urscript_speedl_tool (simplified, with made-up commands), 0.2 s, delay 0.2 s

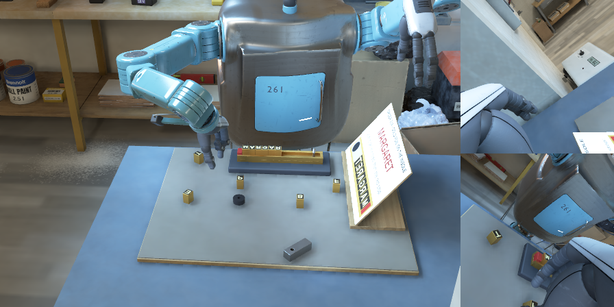R -51 715 1116, 6 100 -2, 40 -1 91, 16, tips 15 25 124, 15 69 125, 6 43 74. L 339 468 1039, 0 100 0, -9 0 100, 96, tips 15 12 123, 21 -106 124, 4 -106 125. Camera 816, -1 53 85, 100 3 0

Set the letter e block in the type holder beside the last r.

right: speedl(in_tool([0.050, -0.085, 0.040, 0.01, -0.10, 0.17]), a=5)
right: rq_move(212)
right: set_thumb([0.000, 0.000, 0.000])
right: set_index([0.000, 0.000, 0.000])
right: set_middle([0.000, 0.000, 0.000])
left: speedl(in_tool([0.000, 0.000, 0.000, 0.00, 0.00, 0.00]), a=5)
left: rq_move(0)
left: set_thumb([0.000, 0.000, 0.000])
left: set_index([0.000, 0.000, 0.000])
left: set_middle([0.000, 0.000, 0.000])
